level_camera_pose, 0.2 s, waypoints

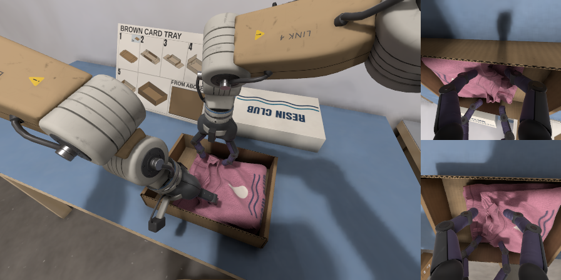R 10 387 315, -5 100 2, 94 5 -35, 47, tips 0 -32 146, 0 31 147. L -30 411 211, 30 93 22, -91 22 34, 50, tips 0 34 146, 0 -33 146. Base. Head 0 45. Camera 1246, 0 71 70, 100 0 0
R502597329495600502594505465047t500500500i500500500 L492603303530593522409522534050t500500500i500500500 B500500500 E500500

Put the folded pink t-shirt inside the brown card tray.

R503598329495600502594505465048t500499500
